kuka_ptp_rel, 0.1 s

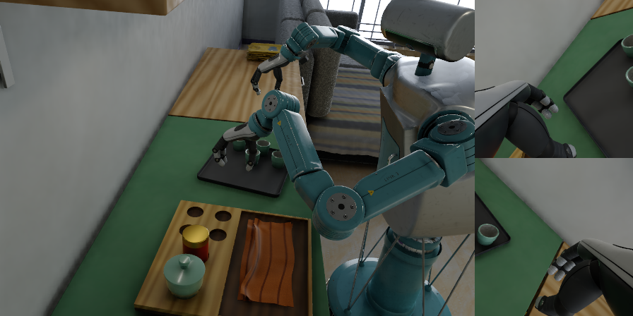R joints 113 68 -83 125 -111 80 -122, 530 -280 151, 0 0 -100, 100 0 0, 39, tips 15 20 125, 21 74 125, 4 74 125. L joints 79 31 -50 109 46 -93 41, 594 124 99, 0 0 -100, -96 27 0, 58, tips 15 -11 124, 21 -83 126, 4 -84 125. Torso joints 155. Base. Camera 539 1007 659, 5 -85 -52, -99 -10 6

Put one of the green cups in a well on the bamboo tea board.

R: GRIP(39.0)
L: PTP_REL {A1 0.75, A2 -3.54, A3 -1.39, A4 -0.65, A5 -1.64, A6 -1.52, A7 2.18}
L: GRIP(57.9)
